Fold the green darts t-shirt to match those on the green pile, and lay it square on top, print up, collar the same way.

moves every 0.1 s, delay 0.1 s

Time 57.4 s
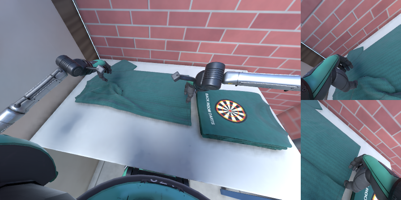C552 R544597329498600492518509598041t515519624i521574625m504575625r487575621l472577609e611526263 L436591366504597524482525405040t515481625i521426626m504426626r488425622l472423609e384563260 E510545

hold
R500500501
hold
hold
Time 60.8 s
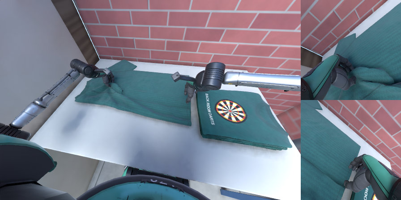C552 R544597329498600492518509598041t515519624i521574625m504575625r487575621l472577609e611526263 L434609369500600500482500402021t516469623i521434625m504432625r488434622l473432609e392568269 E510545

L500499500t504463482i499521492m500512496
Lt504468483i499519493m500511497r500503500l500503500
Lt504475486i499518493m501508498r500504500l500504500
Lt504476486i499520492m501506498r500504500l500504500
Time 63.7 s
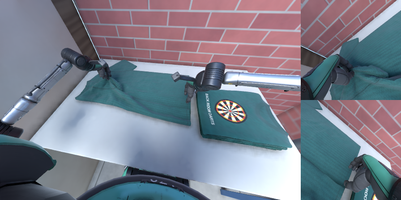C552 R544597329498600492518509598041t515519624i521574625m504575625r487575621l472577609e611526263 L434597367500600500482500402000t517451621i521440627m505448624r488450622l472448609e389564270 E510545

Lm500509495
hold
hold
L500497497499500500500
L499495494i498531486
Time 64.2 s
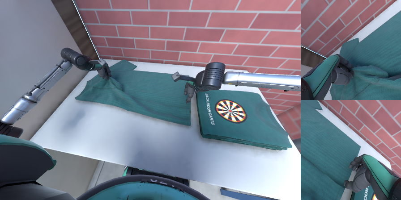C552 R544597329498600492518509598041t515519624i521574625m504575625r487575621l472577609e611526263 L434597367500600500482500402000t517451621i521440627m504448624r488450622l472448609e389564270 E510545

L498493492499500501500
L498493490498500501500r500501500
L498491489t504468479l500501500
L498491488498500500500
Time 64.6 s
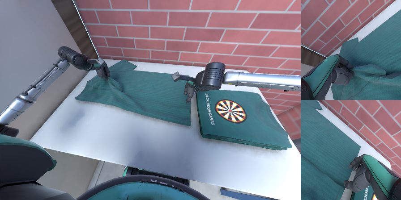C552 R544597329498600492518509598041t515519624i521574625m504575625r487575621l472577609e611526263 L433594364499600498482498402000t517451621i521440627m504448624r488451622l472448609e387562268 E510545

L498492486497500500500
L498492485
L498492483497500501500
L497494481497500501500
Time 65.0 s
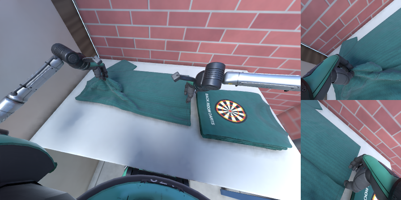C552 R544597329498600492518509598041t515519624i521574625m504575625r487575621l472577609e611526263 L432591358499600496482496402000t517451621i521440627m504448624r488451622l472449609e384559265 E510545

L497495480496500501500
L497497479496500501500
L497499480496500501500
L498503481495500500500
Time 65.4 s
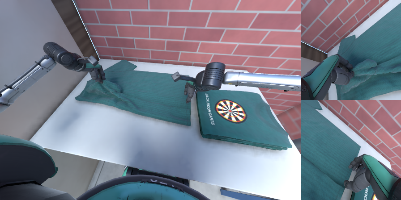C552 R544597329498600492518509598041t515519624i521574625m504575625r487575621l472577609e611526263 L431589350498600491482490402000t517451621i521440627m504448624r488451622l472449609e380554261 E510545

L498505484496500500500
L499506486496500501500
L499508490
L499510493498500500500
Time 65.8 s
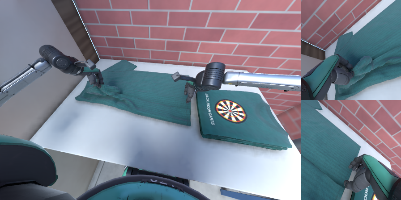C552 R544597329498600492518509598041t515519624i521574625m504575625r487575621l472577609e611526263 L430592344497599485482485403000t517451621i521440627m504448624r488451622l472449609e378552258 E510545

L500512496
L500512498499500500500
L501511499499500501500
L501510500
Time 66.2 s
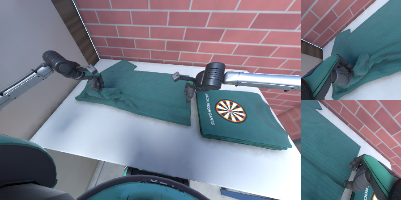C552 R544597329498600492518509598041t515519624i521574625m504575625r487575621l472577609e611526263 L430596342497599484482484403000t517451621i521440627m504448624r488451622l472449609e378553257 E510545

L501510500499500500500
L500509501
hold
L500501500
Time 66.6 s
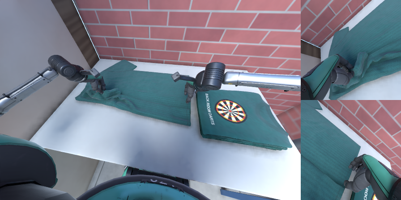C552 R544597329498600492518509598041t515519624i521574625m504575625r487575621l472577609e611526263 L430600342497598483482482403000t517451621i521440627m504448624r488451622l472449609e379555257 E510545

hold
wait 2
L499496497499500500500
L499492494e496490498
L498489491498500500500
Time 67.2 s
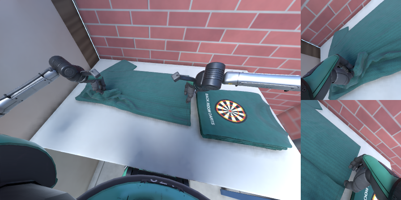C552 R544597329498600492518509598041t515519624i521574625m504575625r487575621l472577609e611526263 L430599341497598482482482403000t517451621i521440627m504448624r488451622l472449609e378553257 E510545

L498488490
L498487488498500501500
L498487488498500501500
L497487486498500500500
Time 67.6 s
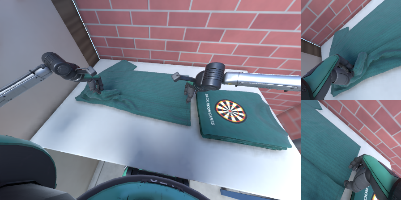C552 R544597329498600492518509598041t515519624i521574625m504575625r487575621l472577609e611526264 L429595337496598480482480404000t517451621i521440627m504448624r488451622l472449609e377549255 E510545

L497487485497500500500
L497488483
L496489482497500501500
L496492480497500501500
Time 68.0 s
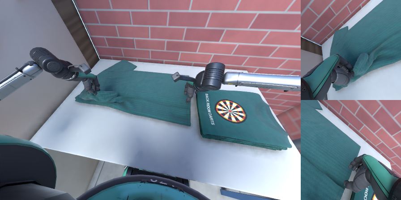C552 R544597329498600492518509598041t515519624i521574625m504575625r487575621l472577609e611526264 L428590331496597478483477404000t517451621i521440627m504448624r488451622l472449609e377552250 E510545

L496495479496500501500
L495498478496500501500
L495501477495500501500
L495503476495500501500
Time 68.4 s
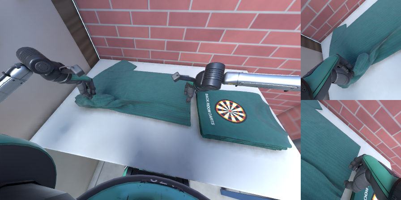C552 R544597329498600492518509598041t515519624i521574625m504575625r487575621l472577609e611526264 L426588323495596473483472405000t517451621i521440627m504448624r488451622l472449609e378558245 E510545

L495505476495501501500
L495507478496501501500
L495508479496500500500
L495509481496500500500
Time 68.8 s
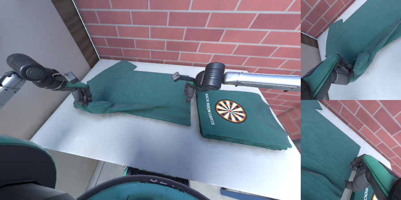C552 R544597329498600492518509598041t515519624i521574625m504575625r487575621l472577609e611526264 L424591312494594467483466407000t517451621i521440627m504448624r488451622l472449609e380563237 E510545

L496509482496500501500
L496509484497500501500
L496509485497500501500
L496509487497500501500
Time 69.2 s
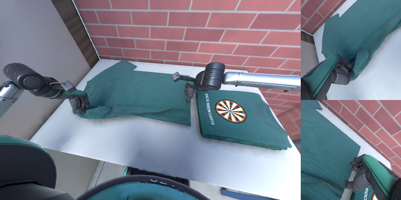C552 R544597329498600492518509598041t515519624i521574625m504575625r487575621l472577609e611526263 L422594306493593463483463409000t517451621i521440627m504448624r488451622l472449609e382566231 E510545

L497508488497500501500
L497508490497500500500
L497507491
L497507492498500500500
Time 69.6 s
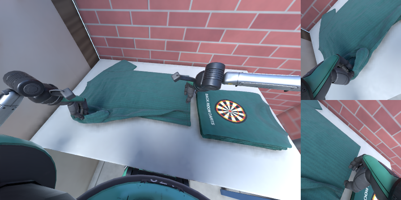C552 R544597329498600492518509598041t515519624i521574625m504575625r487575621l472577609e611526264 L421597301493591460484459410000t517451621i521440627m504448624r488451622l472449609e383567227 E510545

L498505493
L499503495499500501500
L500501498
hold
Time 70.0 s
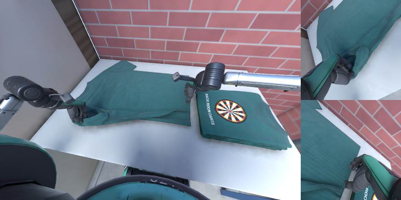C552 R544597329498600492518509598041t515519624i521574625m504575625r487575621l472577609e611526264 L420599299492591458484458411000t517451621i521440627m504448624r488451622l472449609e384567225 E510545

hold
hold
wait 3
L500503498
L499507496
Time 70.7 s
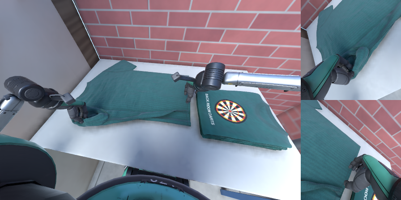C552 R544597329498600492518509598041t515519624i521574625m504575625r487575621l472577609e611526263 L420599299492590458484457411000t517451621i521440627m504448624r488451622l472449609e384567225 E510545

L499511493500500499500
L499512493
L499513493
L499512495
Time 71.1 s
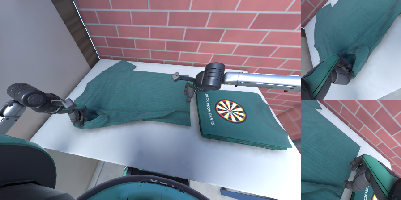C552 R544597329498600492518509598041t515519624i521574625m504575625r487575621l472577609e611526264 L420604296493591458484458411000t517451621i521440627m504448623r488451622l472449609e386568220 E510545

L499510496
L499508497t504469480
Lt502481489i498521491m501502498r499494500l499494501
L500502499t499506500i499503497m501489501r499484501l499484501
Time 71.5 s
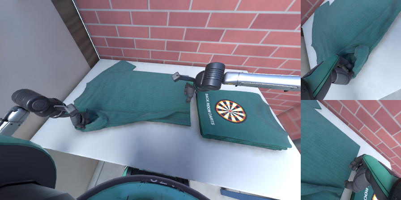C552 R544597329498600492518509598041t515519624i521574625m504575625r487575621l472577609e611526264 L419608295493591458484458411000t517451621i521439627m504448624r488450622l472448609e387569217 E510545

Lt498525504i500490499m500481502r500480500l500482501
Lt498530504i501488498m500480502r501486500l501483499
Lt499525503i501487500m500486501r501490499
Lt500509500i500495500m500496500
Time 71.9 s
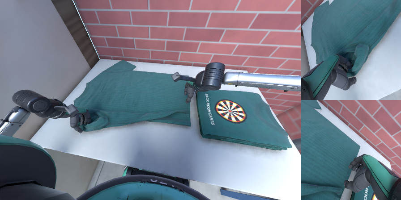C552 R544597329498600492518509598041t515519624i521574625m504575625r487575621l472577609e611526264 L419608295493591458484458411035t515478624i521428625m504427625r488430622l472427609e387569217 E510545

Lt500501500
Li500501500m500502500
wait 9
L500499500
L500495500
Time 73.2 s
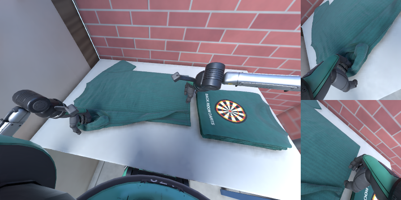C552 R544597329498600492518509598041t515519624i521574625m504575625r487575621l472577609e611526264 L419608295493591458484458411036t515479624i521428625m504428625r488427621l472426609e387569217 E510545

L500491500
L500486500
L500483500
L500482500500501500500
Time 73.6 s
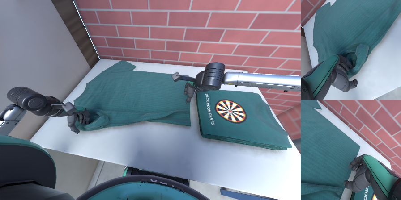C552 R544597329498600492518509598041t515519624i521574625m504575625r487575621l472577609e611526264 L419603295493591458484458411036t515479624i521428625m504428625r488427621l472426609e386569219 E510545

L500483500e495496506
L500485499
L500487500
L500491503502500499500
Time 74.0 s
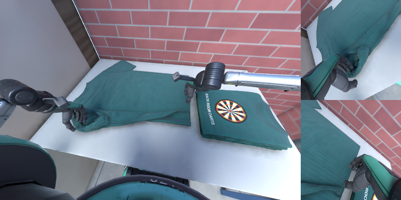C552 R544597329498600492518509598041t515519624i521574625m504575625r487575621l472577609e611526263 L419597295492591458483458411036t515479624i521428625m504428625r488427621l472426609e385567221 E510545

L499494506504500499500
L499495508507500499500
L499494510508500499500
L499493511509500498500
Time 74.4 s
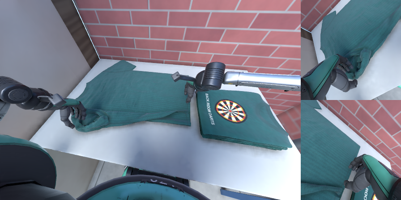C552 R544597329498600492518509598041t515519624i521574625m504575625r487575621l472577609e611526263 L419594298494594466482465408036t515479624i521428625m504428625r488427621l472426609e386569220 E510545

L499493512509500498500
L499494512509500498500
L499494512508500499500
L499495510507499499500
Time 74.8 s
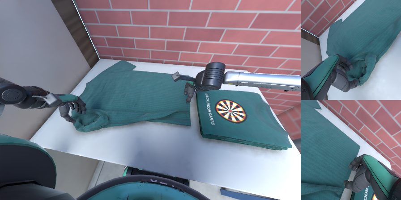C552 R544597329498600492518509598041t515519624i521574625m504575625r487575621l472577609e611526263 L419592304496597477482477404036t515479624i521428625m504428625r488427621l472426609e388571219 E510545

L499496508506499499500
L500497505504500499500
L500498502
hold
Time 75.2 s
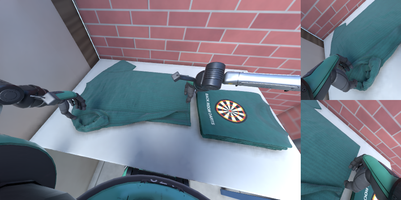C552 R544597329498600492518509598041t515519624i521574625m504575625r487575621l472577609e611526263 L419591306497598483482483403036t515479624i521428625m504428625r488427621l472426609e389572219 E510545

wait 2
L501502499501504500500t500502500i500498500m500498500r500498500l501497500
L503503498501507499500
L504505497502510499500
L505505496503512499500
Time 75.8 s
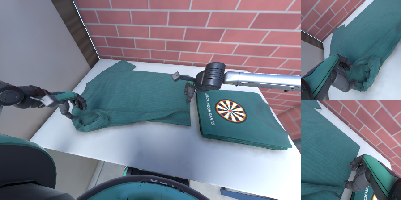C552 R544597329498600492518509598041t515519624i521574625m504575625r487575621l472577609e611526263 L419592306497599484476484404039t515481624i521426625m504426625r488425621l473423609e390573217 E510545

L506506496504514499500
L506506496504515498500
L505508496503516498500
L505509497504517498500
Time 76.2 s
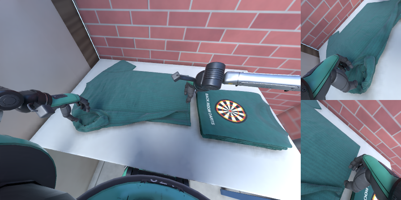C552 R544597329498600492518509598041t515519624i521574625m504575625r487575621l472577609e611526264 L422594305496599490457489410040t515481624i521426625m504426625r488425622l473423609e392573213 E510545

L505510497504518498500
L505510497504518498500
L504511497503514499500
L504512497502509499500
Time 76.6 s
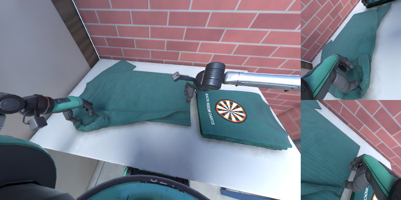C552 R544597329498600492518509598041t515519624i521574625m504575625r487575621l472577609e611526263 L424598304497600496436495423040t515481624i521426625m504426625r488425622l473423609e394574210 E510545

L503512497501506499500
L502512498501505498500
L502512499501505499500
L502512499502505499500
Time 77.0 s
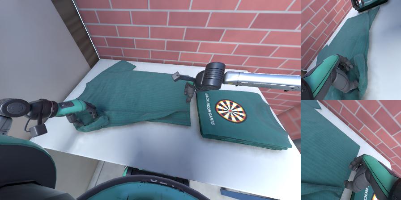C552 R544597329498600492518509598041t515519624i521574625m504575625r487575621l472577609e611526263 L425603303498600498430497429040t515481624i521426625m504426625r488425622l473423609e395574209 E510545

L501511499501504499500
L500510499501504499500
L501508499501503499500
L501507499501503499500
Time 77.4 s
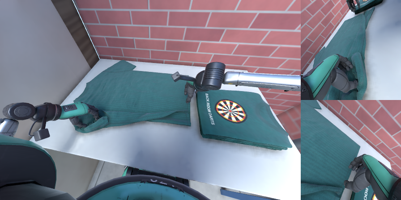C552 R544597329498600492518509598041t515519624i521574625m504575625r487575621l472577609e611526263 L425608302499600500425499433040t515481624i521426625m504426625r488425622l473423609e396574208 E510545

L500504499
hold
hold
hold
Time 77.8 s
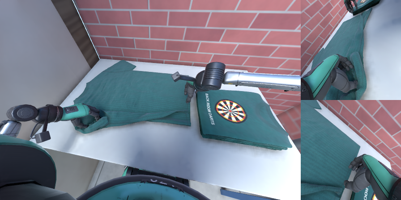C552 R544597329498600492518509598041t515519624i521574625m504575625r487575621l472577609e611526263 L425609302500600500424500435040t515481624i521426625m504426625r488425622l473423609e396574207 E510545

hold
Lt500498500i500501500m500501500r500501500l500501500
Lt500497500r500505500l500506500
Lt501481496i500509498m500505499r500506500
Lt503468490i499517496m500509498l500505500
Lt504466486i499519495m500511497r500504500l500503500
Lt503475488i499516495m500510497r500505500l500505500
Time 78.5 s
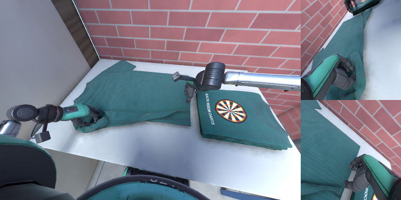C552 R544597329498600492518509598041t515519624i521574625m504575625r487575621l472577609e611526263 L425609302500600500424500435000t517452616i520440622m504435623r488432621l473430609e396574207 E510545

Lt501493498i500508498m500506499r500506500l500506500
L500499500t500497500r500506500l500506500
Lt500499501i500507499m500502501r500505500l500505500
Lt500497500i500507499m500502501r500504500l500504500
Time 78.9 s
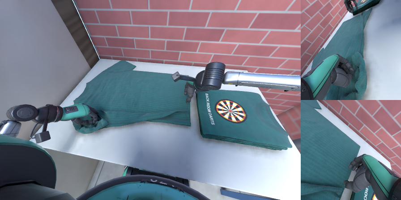C552 R544597329498600492518509598041t515519624i521574625m504575625r487575621l472577609e611526263 L425609302500600500424500435000t517450617i521443623m504441622r488439622l473437609e396574207 E510545

Lt500497500r500503500l500504500
Lt502490496i500510497m500504499r500503500l500504500
Li499511496m500505499r500503500
Lt504480488i499518492m501507497r500503500l500502500
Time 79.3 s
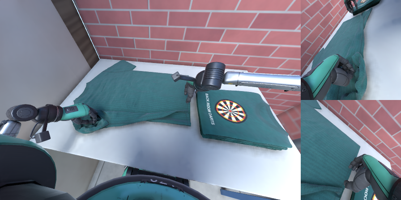C552 R544597329498600492518509598041t515519624i521574625m504575625r487575621l472577609e611526263 L425609302500600500424500435000t516449618i521443624m504445623r488443622l473442609e396574207 E510545

Lt504479488i499519492m501507498r500503500l500502500
Lt504478486i498520491m501507497l500502500
Lt504479487i495518492m500507498r500502500l500502500
Lt499519510i497493504m499498503r500503500l500503500
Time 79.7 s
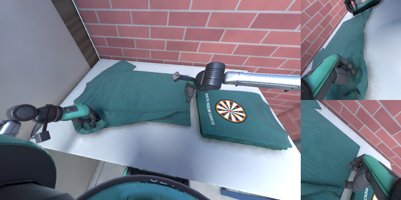C552 R544597329498600492518509598041t515519624i521574625m504575625r487575621l472577609e611526263 L425609302500600500424500435000t515440614i522451621m504447622r488446622l472444609e396574207 E510545

Lt500517510i499495504m500500503r500505500l500505500
Lt501515510i499498503m500502502r500505500l500505500
Lt501514508i499502501m501504501r500505500l500505500
Lt501512507i499505500m501506500
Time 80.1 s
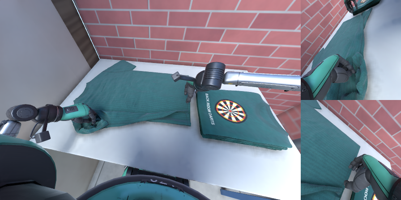C552 R544597329498600492518509598041t515519624i521574625m504575625r487575621l472577609e611526263 L425609302500600500424500435000t514442619i522446626m503448626r488452622l472450609e396574207 E510545

Lt501511505i499507498
Lt502502500i498510496m501506496
Lt504483491i496521491m502512493
Lt507470480i495528486m502516491
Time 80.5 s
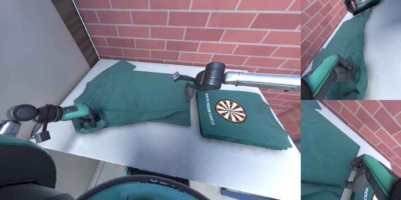C552 R544597329498600492518509598041t515519624i521574625m504575625r487575621l472577609e611526263 L425609302500600500424500435000t515442620i523448626m505449626r488453622l472451609e396574207 E510545

Lt506470480i495528486m501517491
Lt505470479
hold
Lm502513493
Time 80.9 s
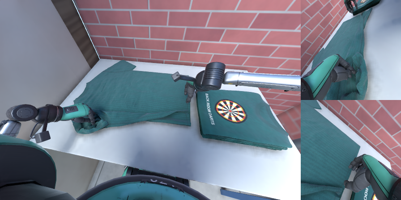C552 R544597329498600492518509598041t515519624i521574625m504575625r487575621l472577609e611526263 L425609302500600500424500435000t513439619i522449626m503453625r488453622l472451609e396574207 E510545

Lt508472480
hold
Lm502513492
hold
hold
hold
hold
hold
hold
hold
hold
hold
hold
Lt508473481
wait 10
Lm501506496
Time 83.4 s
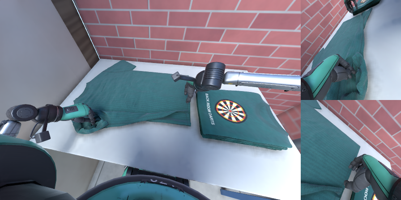C552 R544597329498600492518509598041t515519624i521574625m504575625r487575621l472577609e611526263 L425609302500600500424500435000t513438618i522449626m504459622r488453622l472451609e396574207 E510545

hold
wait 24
L500497501500498500500
L499494502500497500500
L499491503500495500500
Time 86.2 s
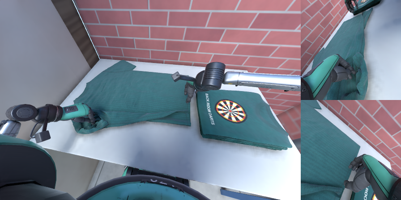C552 R544597329498600492518509598041t515519624i521574625m504575625r487575621l472577609e611526263 L425608303500600500426500433000t513438618i522449626m505459622r488453622l472451609e396574207 E510545

L499491503500494500500
L499490505500493500500
L498490506500492500500
L498490509499490500500
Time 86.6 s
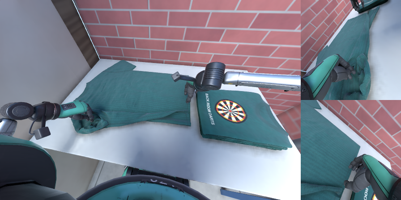C552 R544597329498600492518509598041t515519624i521574625m504575625r487575621l472577609e611526264 L425604305500600500432500427000t513438618i522449626m505459622r488453622l472451609e396575208 E510545

L499491511499488501500t501519507i499500499m499490504r500496500l500496500
L499492513498486501500m499490503
L499493514498484502500t500519507i500501498
L499495515497484502500t500512505i500504498m498492503
